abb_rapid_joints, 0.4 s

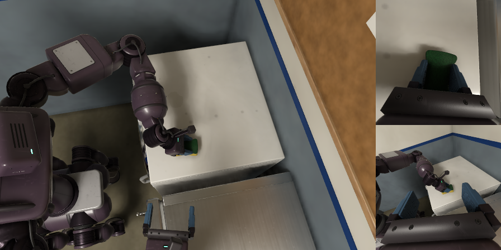R joints 51 49 17 126 -74 73 -14, 567 -203 1165, 24 94 -22, 97 -25 -2, 94. L joints 89 50 -75 118 34 -80 -94, 659 44 878, 64 -10 -77, -15 -99 1, 46. Torso joints 142. Camera 593 -241 1843, 8 36 -93, 98 -19 2
T_ROB_R: MoveAbsJ [51.2,48.8,16.7,126.4,-74.3,73.5,-14.2], vmax, fine, tool0;
T_ROB_R: g_MoveTo 94.0;
T_ROB_L: MoveAbsJ [89.4,49.6,-74.6,118.1,33.9,-79.6,-94.4], vmax, fine, tool0;
T_ROB_L: g_MoveTo 46.4;
Set_torso [141.8];

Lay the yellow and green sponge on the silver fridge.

T_ROB_R: MoveAbsJ [51.4,48.8,16.6,126.3,-74.3,73.5,-14.2], vmax, fine, tool0;
T_ROB_L: MoveAbsJ [88.0,55.2,-74.1,119.3,34.6,-75.9,-96.6], vmax, fine, tool0;
T_ROB_L: g_MoveTo 45.0;
